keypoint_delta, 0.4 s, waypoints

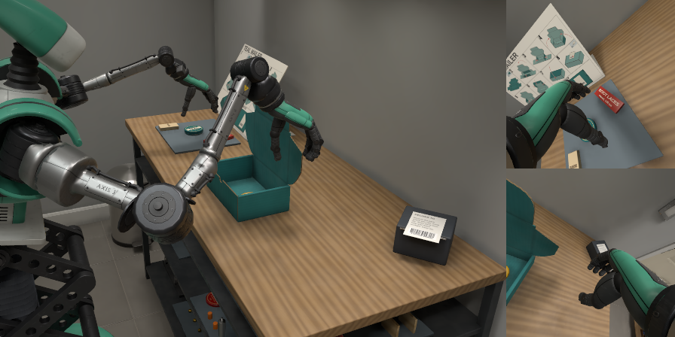R 93 438 1034, 0 100 0, 97 0 25, 52, tips 15 13 124, 21 80 125, 4 80 125, -13 81 122, -28 83 109. L -179 554 1673, -1 100 0, -91 -1 -40, 96, tips 15 11 124, 21 -105 124, 4 -105 125, -13 -105 122, -28 -103 103. Base. Camera 1452, 0 42 91, 100 -1 0

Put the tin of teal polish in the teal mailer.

R500500500505500501496500499t500500500i500500500m500500500r500501500l500500500 L473538583502500499501498502t500500500i500500500m500500500r500500500l500500500 B500500500
